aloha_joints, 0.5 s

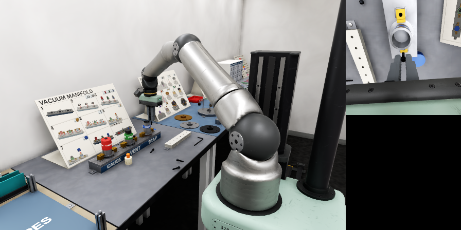R joints 122 54 3 62 -2 64 -119, -304 -573 110, 0 0 -100, 0 -100 0, 8. Torso joints 513. Base. Camera 582 109 494, -81 -50 -31, -53 85 -1
[2.136, 0.938, 0.048, 1.091, -0.043, 1.115, -2.084, 0.08, 0.513, 0.000, 0.000, 0.000]

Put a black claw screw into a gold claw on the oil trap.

[2.126, 0.942, 0.042, 1.109, -0.049, 1.085, -2.075, 0.00, 0.514, 0.000, 0.000, 0.000]
